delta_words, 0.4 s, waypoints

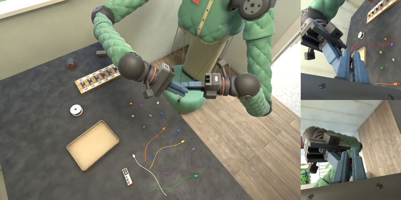R 134 491 331, 89 41 -18, -45 84 -30, 7. L 140 494 358, -96 23 15, 25 95 17, 7. Camera 742, 2 86 51, 100 -3 0

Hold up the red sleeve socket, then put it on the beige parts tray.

R left 2 up 1 away 3 ccw 1 close 7 L left 4 up 1 away 5 ccw 1 close 7
